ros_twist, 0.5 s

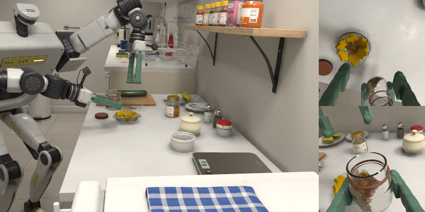R 690 94 875, 34 88 -34, 93 -36 0, 61. L 694 203 956, 9 -21 -97, 87 -46 18, 76. Camera 1510 -702 1188, -57 77 -27, 79 61 4

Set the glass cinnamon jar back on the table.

right_twist: {linear: {x: 0.000, y: 0.000, z: 0.000}, angular: {x: 0.00, y: 0.00, z: 0.00}}
right_gripper: {position: 0.052}
left_twist: {linear: {x: -0.006, y: -0.190, z: 0.007}, angular: {x: -0.12, y: 0.37, z: 0.52}}
left_gripper: {position: 0.076}
